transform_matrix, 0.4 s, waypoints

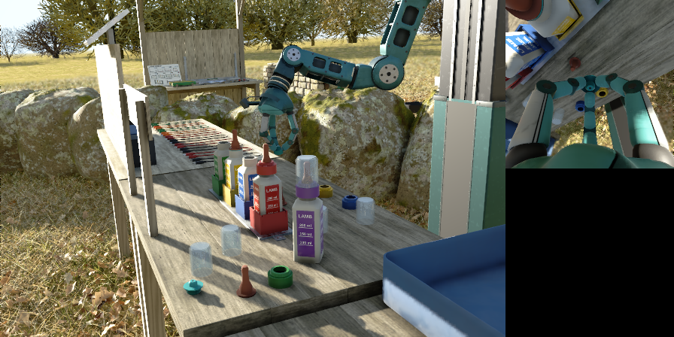R 479 -116 960, -1 -1 -100, -93 -37 1, 21, tips 0 -16 150, 17 10 151, -18 10 151. Base. Camera 1011 1094 1250, -34 -90 -26, -93 36 -5
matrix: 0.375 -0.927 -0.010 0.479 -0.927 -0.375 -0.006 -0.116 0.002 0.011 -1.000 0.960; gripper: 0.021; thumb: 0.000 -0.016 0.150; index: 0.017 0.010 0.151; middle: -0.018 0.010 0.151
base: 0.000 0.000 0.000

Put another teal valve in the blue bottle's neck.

matrix: 0.352 -0.936 -0.006 0.547 -0.936 -0.352 -0.008 -0.063 0.005 0.008 -1.000 0.998; gripper: 0.006; thumb: 0.000 -0.013 0.148; index: 0.009 0.006 0.147; middle: -0.011 0.006 0.147
